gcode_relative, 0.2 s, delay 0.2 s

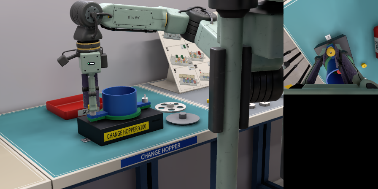R 524 323 105, 0 0 -100, 99 -12 0, 23. Base. Camera -683 594 479, 91 -31 -28, -34 -94 -3

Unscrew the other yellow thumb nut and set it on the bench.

G91 G1 X0.4 Y0.0 Z0.0 A0.0 B0.0 C25.7 S0.0
